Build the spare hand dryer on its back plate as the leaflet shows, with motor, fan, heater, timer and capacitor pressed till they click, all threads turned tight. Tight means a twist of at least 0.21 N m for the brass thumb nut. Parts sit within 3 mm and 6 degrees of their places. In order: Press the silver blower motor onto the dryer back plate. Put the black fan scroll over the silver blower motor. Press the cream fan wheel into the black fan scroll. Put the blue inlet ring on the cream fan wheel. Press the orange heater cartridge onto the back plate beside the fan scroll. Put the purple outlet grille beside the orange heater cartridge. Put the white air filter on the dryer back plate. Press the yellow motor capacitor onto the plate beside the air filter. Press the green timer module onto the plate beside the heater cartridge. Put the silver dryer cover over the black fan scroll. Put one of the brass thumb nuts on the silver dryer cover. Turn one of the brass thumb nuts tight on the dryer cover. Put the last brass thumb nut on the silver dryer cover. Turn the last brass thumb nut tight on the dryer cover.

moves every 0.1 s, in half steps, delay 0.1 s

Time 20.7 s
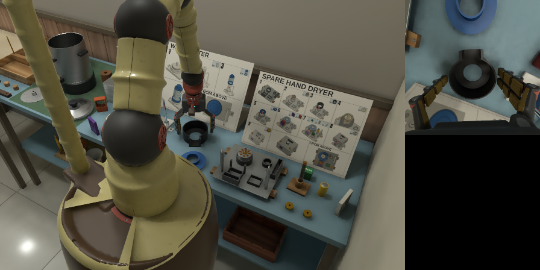C542 R491732518500600501400500504117e482570468

hold
hold
hold
hold
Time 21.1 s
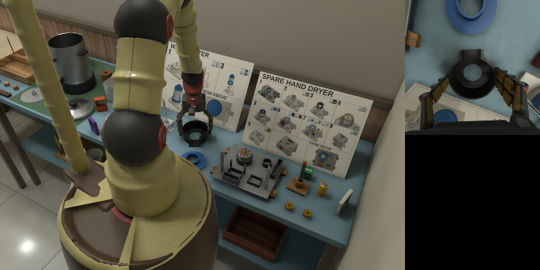C542 R491732518500600501400500504108e482570468

hold
hold
R502472496499500501500
R508448491499502501500
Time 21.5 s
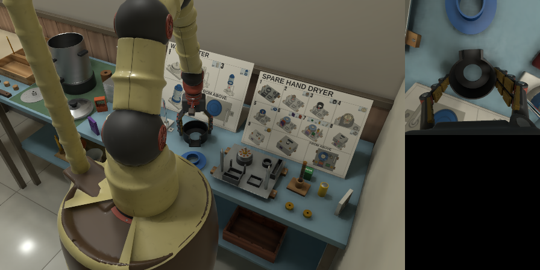C542 R491732518500600501400500504107e482570468

R528434475500508500500
R551436452500516500500
R566440439500520500500
R573442435497520500500
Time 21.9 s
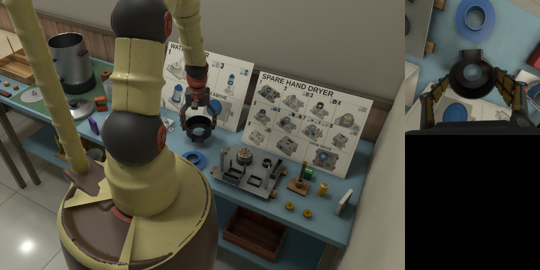C542 R497721513500600501400500510107e486559461

R575444433497520500500
R573444435497522500500
R572444433499522499500
R573444432499522499500
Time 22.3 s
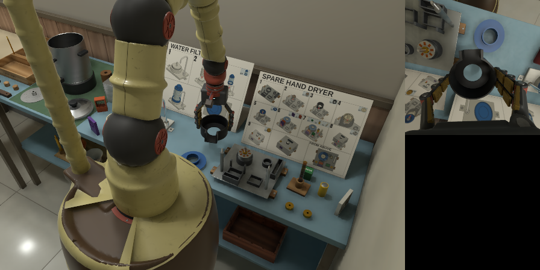C542 R514708497499600500404499527107e496546447

R573444432499522499500
R575444433497522500500
R570454437497520500500
R563470444499518499500
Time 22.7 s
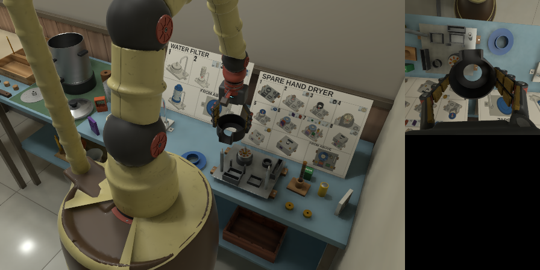C542 R530697484499600501409499542107e502537434

R546502459497512497500
R529530472499508499500
R514554485499504499500
R506560495
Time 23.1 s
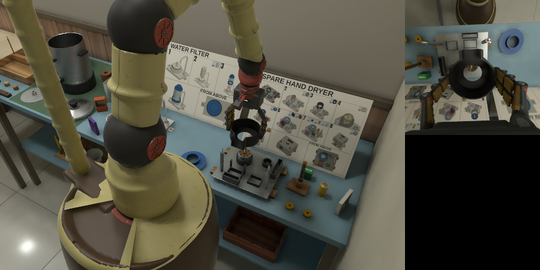C542 R538699476499600500413499550107e508541434

R501554499
R499542496
R499528496
R500516494
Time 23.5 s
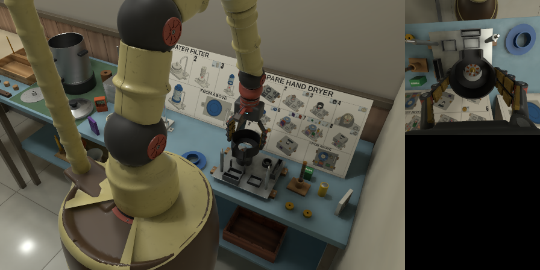C542 R539711476500600499413500550107e511548439

hold
R500498497
hold
hold
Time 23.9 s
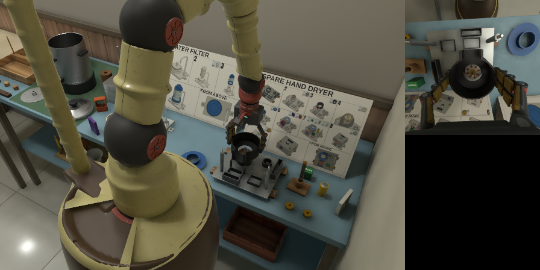C542 R539713476500600500413500550107e512549439

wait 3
R500498497
R501504499
R501508501
R500508500
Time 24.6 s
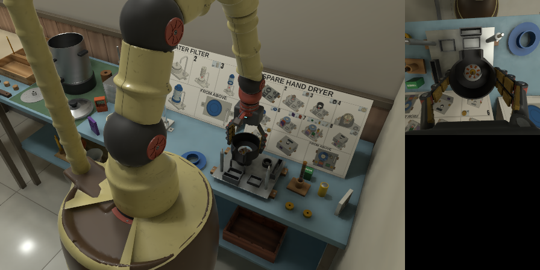C542 R539714476500600500413500550107e512550440

R500508497
R500508497
R500508497
R500508497
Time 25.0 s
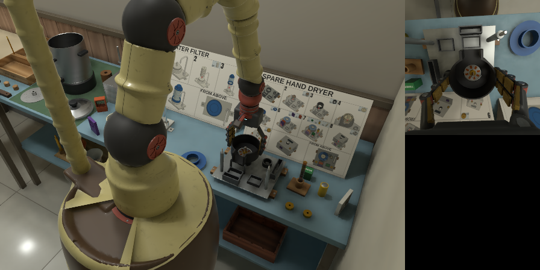C542 R539716476500600500413500550107e513551441

R499508496
R499508496
R500508497
R500508497
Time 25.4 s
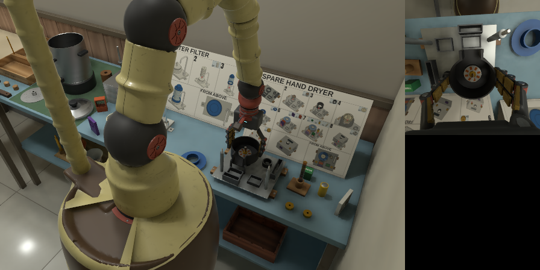C542 R539719476500600500413500550107e514554442

R500508497
R500508497
R500496497
hold
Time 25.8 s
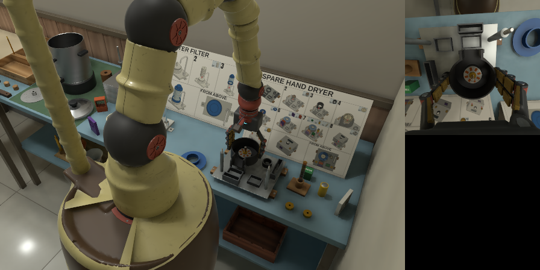C542 R539720476500600500413500550107e514554442

hold
hold
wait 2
R500496497500500500510
hold
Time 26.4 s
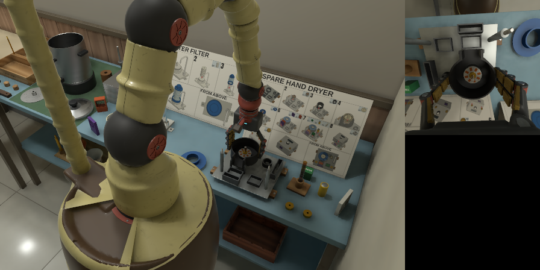C542 R539720476500600499413500550107e514554442

hold
hold
hold
hold
hold
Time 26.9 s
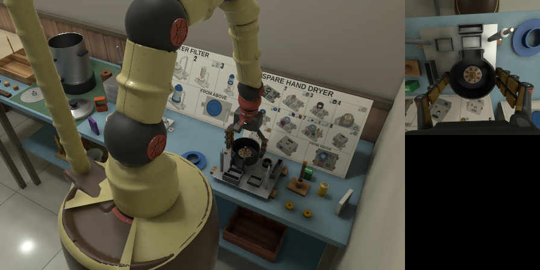C542 R539720476500600499413500550117e514554442

hold
R500472497
R500444497
R499416499
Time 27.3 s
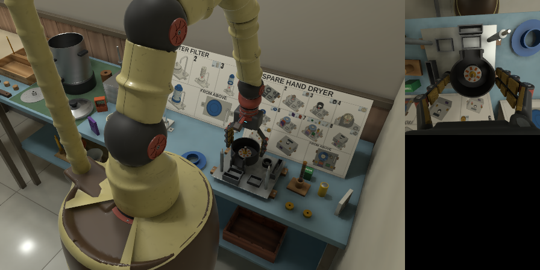C542 R539714476500600500413500550117e512550440

R493406495500500500495
R485410498
R466424498499500501485
R443446500
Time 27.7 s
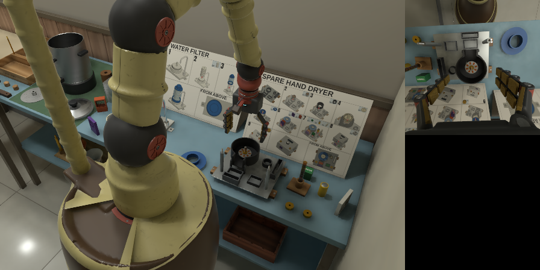C542 R535697476500600500413500550115e504537432

R424466498501500501475
R404484497
R395492497499500501477
R390496497499500501500
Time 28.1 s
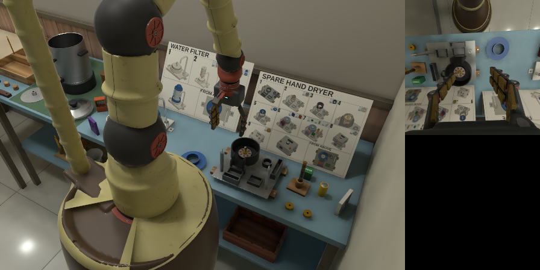C542 R519692476501600500413500550087e496532430

R391498498500500503482
R390498497
R390498497500500503478
R391498498
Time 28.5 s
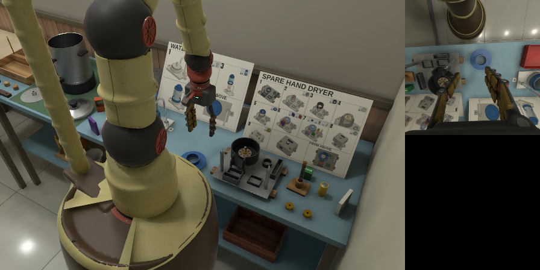C542 R493692476501600499413501550058e480529431

R392498502503500503485
R395502511
R400504520500500503491
R407506534
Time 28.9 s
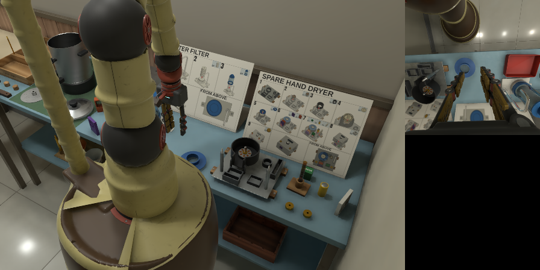C542 R471693479501600500413501550040e468530432

R412510546
R417512560
R421514571
R424514574
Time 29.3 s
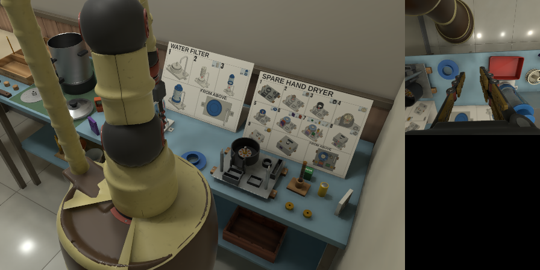C542 R455695489501600499413501550039e461533438

R425516575
R426514577
R425514575
R425514575503500503500
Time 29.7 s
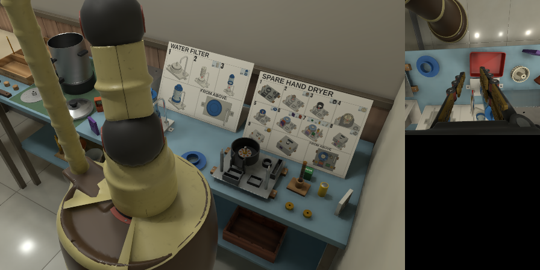C542 R439699506501600499413501550039e452541448

R426514577
R426514577
R425514575
R425516575
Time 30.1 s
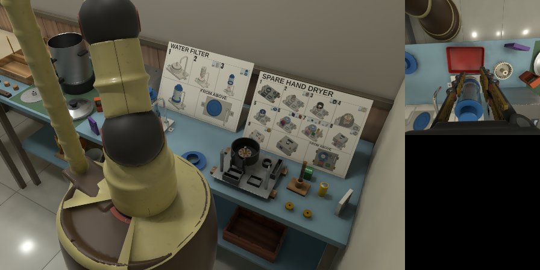C542 R421703525500600499413501550039e441554459

R426516574
R428514572
R431518570
R447532552
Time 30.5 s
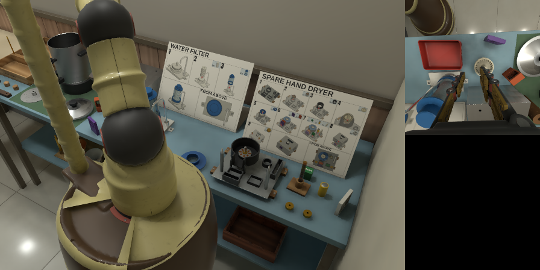C542 R405708541500600499413501550039e433567468

R468546534
R487552512
R496548501
R502536496
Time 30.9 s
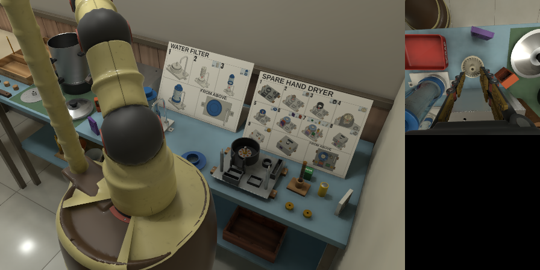C542 R400719546500600499413501550039e429579472

R502522496
R500508497
hold
hold
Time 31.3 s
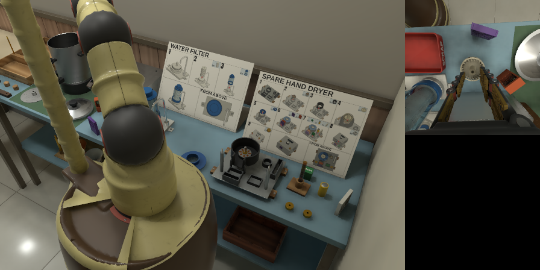C542 R400722546500600500413500550039e429581473

hold
R502498496
R500502494
R497506494
R497508494
R497506494
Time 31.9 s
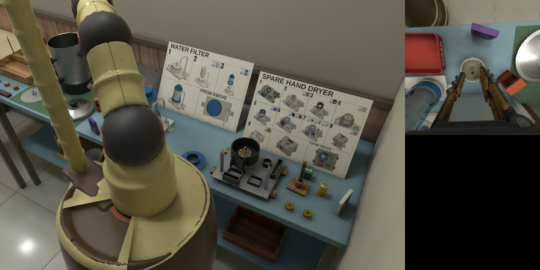C542 R400724545500600500413500550039e429582473

R499506496
R500506497
R500508497
R500506497
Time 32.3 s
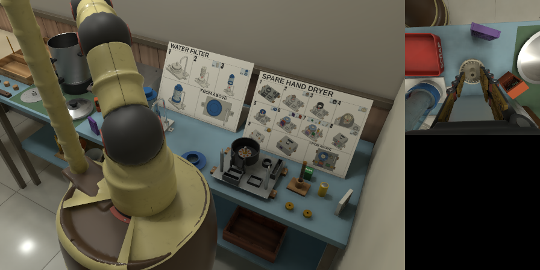C542 R400726545500600500413500550039e429584473

R500508497
R502508496
R502508496
R500504497
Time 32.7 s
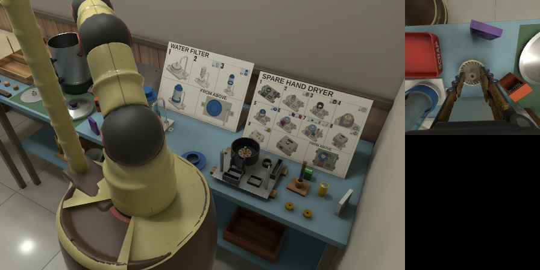C542 R400728545500600500413500550039e428585474

hold
hold
R502494496500500500470
hold
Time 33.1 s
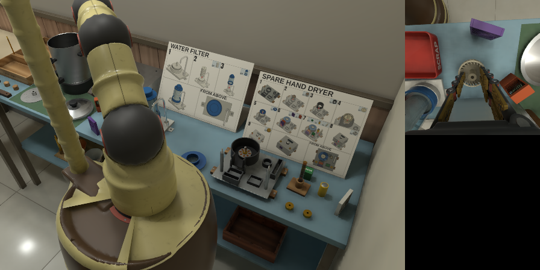C542 R400729545500600500413500550039e428586474

R500496497
hold
hold
hold
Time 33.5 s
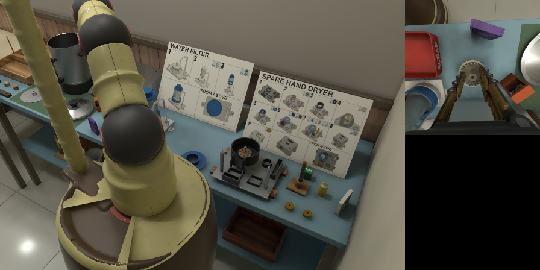C542 R400729545500600500413500550032e428586474

hold
hold
hold
hold
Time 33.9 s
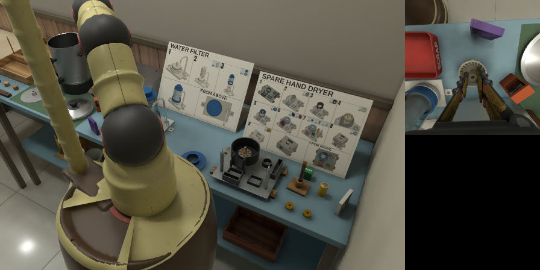C542 R400729545500600500413500550020e428586474

hold
hold
hold
hold
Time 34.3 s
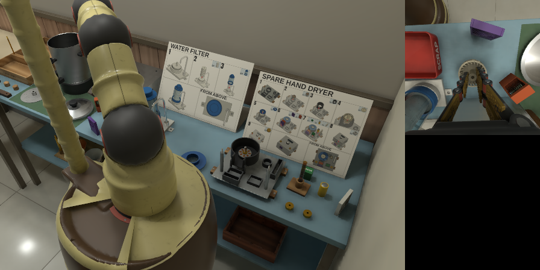C542 R400729545500600500413500550019e428586474

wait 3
R502494496
hold
hold
R499496496
hold
R500480497
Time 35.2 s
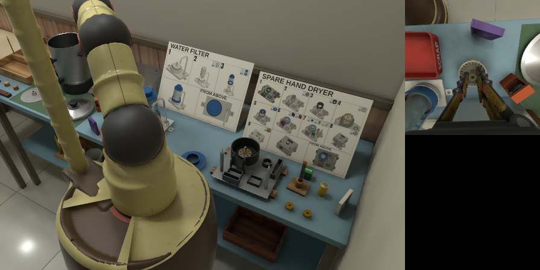C542 R400729545500600500413500550019e428586474

R500454497
R500426497
R502406496
R500392497
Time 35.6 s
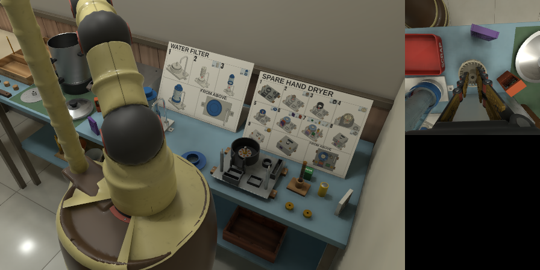C542 R400721545500600500413500550019e429579472

R500388497
R500388497
R500388497499500499500
R504392496
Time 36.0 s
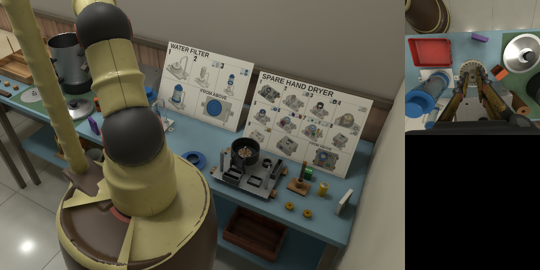C542 R400696545500600501413499550019e432560465

R513402491
R526416485
R541434477
R560454468
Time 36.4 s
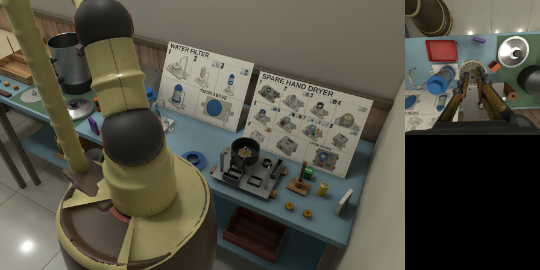C542 R404677543500600501413499550019e437548458

R575472460
R585484454
R592494450
R596498449
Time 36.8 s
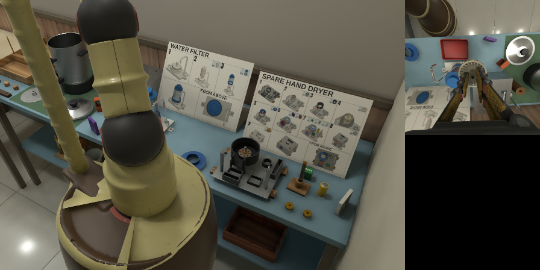C542 R420672535499600501413499550019e446539451

R598500448
R598498448
R598500448
R596500449
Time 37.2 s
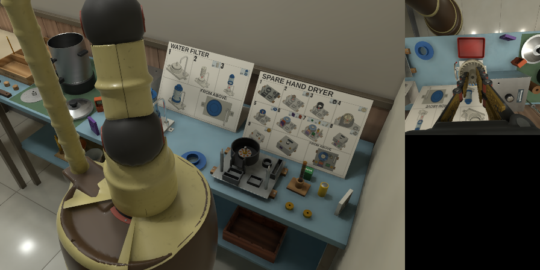C542 R439673526499600501413499550019e454534446

R596500449
R596498449
R597500446
R596498449
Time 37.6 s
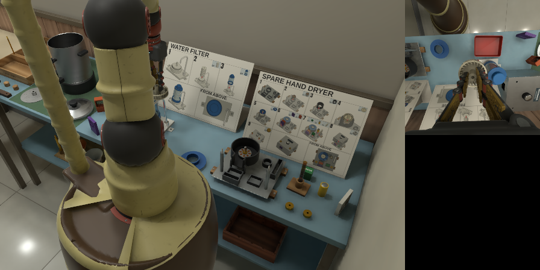C542 R462673514499600501413499550019e466529438

R598498448
R598500448
R598500448
R598498450
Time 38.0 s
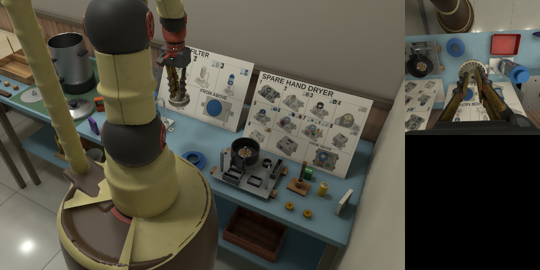C542 R483674503499600501413499550019e475526432

R598500450
R598500448
R598500448
R598498448
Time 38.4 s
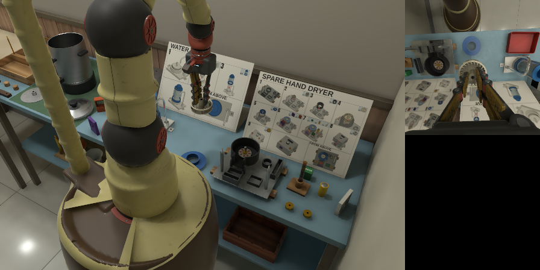C542 R501675494499600501413499550019e482525428

R598500448499500496500
R598502450
R593504452
R583514458
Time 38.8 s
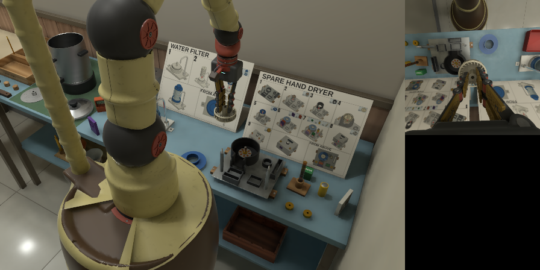C542 R522675484499600501413499550019e491525424

R570532464
R548552473
R529566485
R512572492
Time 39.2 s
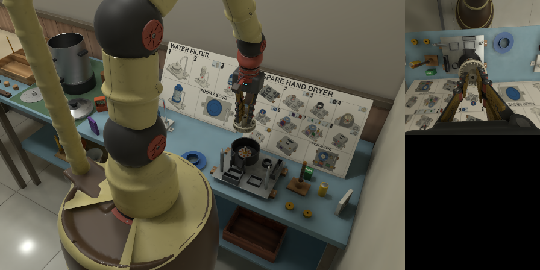C542 R538684476500600500413499550019e502531427

R503570497
R500558500
R499546499
R500532497
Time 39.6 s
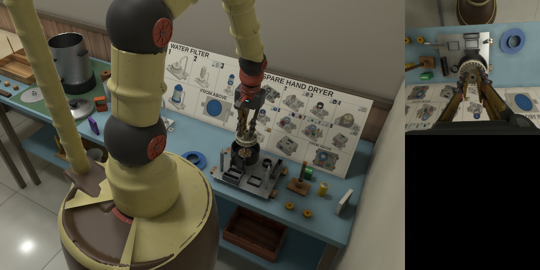C542 R538699476500600500413500550019e507540433

R499522496
R500510497
hold
hold
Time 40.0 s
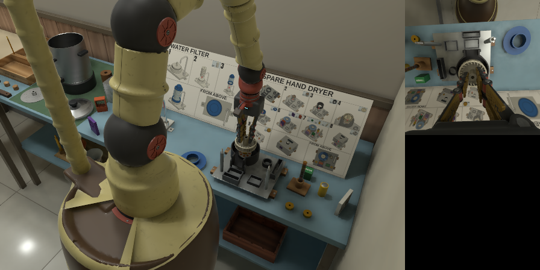C542 R539703476500600500413500550019e508542434

hold
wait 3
R500500497
R500504497
R500508497
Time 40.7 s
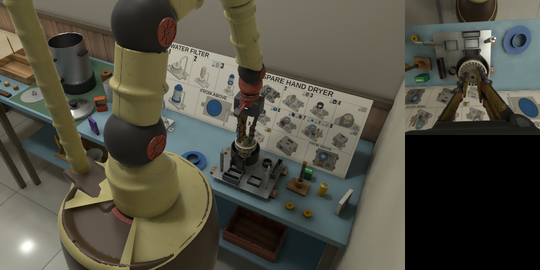C542 R539704476500600500413500550019e508542435

R500508497
R500508497
R500506497
R500506497
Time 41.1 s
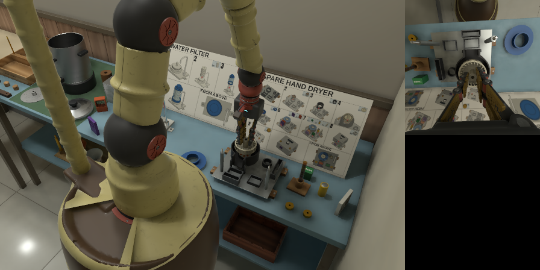C542 R539706476500600500413500550019e509544436

R500508497
R500510497
R500510497
R500508497
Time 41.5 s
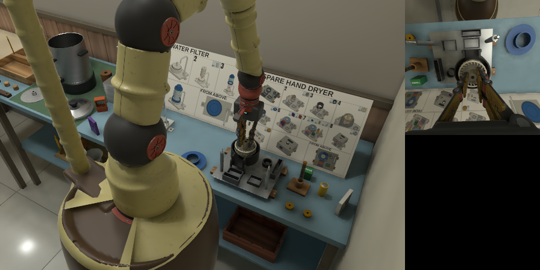C542 R539709476500600500413500550019e510546437

R499506496
R499508496
R499508496
R500508497
